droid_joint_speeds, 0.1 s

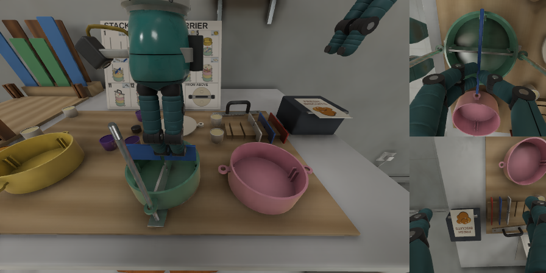R joints 100 79 -80 115 106 -87 -33, 404 -249 224, 0 0 -100, 0 100 0, 126, tips 0 -75 146, 12 74 147, -12 74 147. L joints 92 42 -81 112 -88 82 87, 353 45 98, -7 1 -100, 100 -3 -8, 0, tips 0 9 144, 12 -7 146, -12 -7 146. Torso joints 483. Base. Head 0 37. Camera 195 0 232, 80 0 -60, 0 -100 0

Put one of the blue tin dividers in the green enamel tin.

[0.00, 0.00, 0.00, 0.00, 0.00, 0.00, 0.00, 0.00, 0.000, 0.000, 0.000, 0.000, 0.000, 0.000, 0.000, 0.000, 0.000, -0.05, 0.01, -0.03, 0.03, -0.06, -0.03, 0.01, 1.00, 0.000, 0.000, 0.000, 0.000, 0.000, 0.000, 0.000, 0.000, 0.000, 0.000, 0.000, 0.000, 0.00, 0.00, 0.00]
